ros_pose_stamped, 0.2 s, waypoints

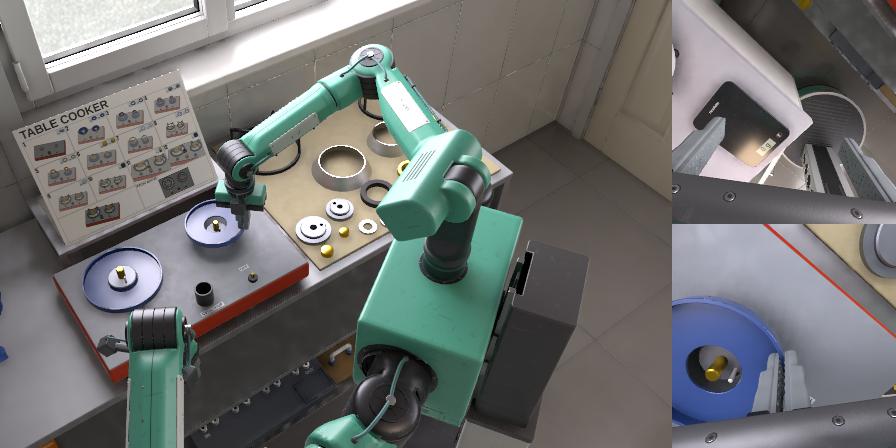R 566 -245 121, 0 0 -100, -97 -26 0, 4. L 406 311 322, 0 0 -100, 0 -100 0, 110. Base. Camera -18 764 1428, 22 -63 -75, -93 -36 3
right_pose: {position: {x: 0.5657, y: -0.2446, z: 0.1212}, orientation: {x: -0.793, y: 0.609, z: -0.001, w: 0.000}}
right_gripper: {position: 0.0036}
left_pose: {position: {x: 0.4061, y: 0.3107, z: 0.3219}, orientation: {x: -1.000, y: 0.000, z: 0.001, w: 0.000}}
left_gripper: {position: 0.1100}
base: {forward: 0.0000, left: 0.0000, turn_left: 0.000}

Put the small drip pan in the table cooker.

right_pose: {position: {x: 0.5659, y: -0.2455, z: 0.1033}, orientation: {x: -0.793, y: 0.609, z: -0.002, w: 0.002}}
right_gripper: {position: 0.0000}
left_pose: {position: {x: 0.4060, y: 0.3108, z: 0.3219}, orientation: {x: -1.000, y: 0.000, z: 0.001, w: 0.000}}
